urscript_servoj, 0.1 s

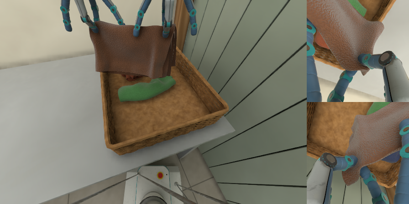R joints 62 11 -45 80 55 -110 62, 466 -31 299, 0 -1 -100, 100 3 0, 4, tips 0 -10 120, 76 0 122, 0 8 119, -75 0 122. L joints 53 23 -32 86 50 -115 50, 497 160 297, 0 1 -100, -100 -3 0, 3, tips 0 9 120, 76 0 122, 0 -7 119, -76 0 122. Torso joints 621. Base. Head 0 54. Camera 149 0 425, 58 0 -81, 0 -100 0
servoj([1.0826, 0.1966, -0.7813, 1.3909, 0.9531, -1.9181, 1.0768]) # right
rq_move(247) # right
set_thumb([0.000, -0.010, 0.120]) # right
set_index([0.076, 0.000, 0.122]) # right
set_middle([0.000, 0.008, 0.119]) # right
set_ring([-0.075, 0.000, 0.122]) # right
servoj([0.9190, 0.3948, -0.5642, 1.5019, 0.8698, -2.0069, 0.8719]) # left
rq_move(249) # left
set_thumb([0.000, 0.009, 0.120]) # left
set_index([0.076, 0.000, 0.122]) # left
set_middle([0.000, -0.007, 0.119]) # left
set_ring([-0.076, 0.000, 0.122]) # left
set_torso([0.621])
set_base([0.000, 0.000, 0.0000])
set_head([-0.0001, 0.9501])

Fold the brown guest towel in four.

servoj([1.0822, 0.1969, -0.7809, 1.3921, 0.9528, -1.9185, 1.0783]) # right
rq_move(255) # right
set_thumb([0.000, 0.008, 0.108]) # right
set_middle([0.000, -0.016, 0.100]) # right
rq_move(255) # left
set_thumb([0.000, -0.008, 0.108]) # left
set_middle([0.000, 0.017, 0.100]) # left
set_base([0.000, 0.000, -0.0001])
